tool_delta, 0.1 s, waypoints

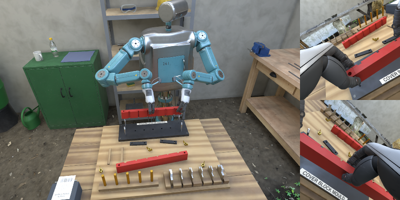R -10 710 938, 4 100 -2, 7 -2 -100, 16, tips 14 30 124, 21 61 125, 4 62 125. L 157 718 951, -34 94 -3, -8 0 100, 19, tips 15 -19 124, 21 -53 126, 4 -53 125. Base. Camera 1716, -2 56 83, 100 3 0

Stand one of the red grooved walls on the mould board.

R501500501499503503486t504525490i499484494m500491496 L499495498500498502484t502471492i498515492m500506496 B500500500
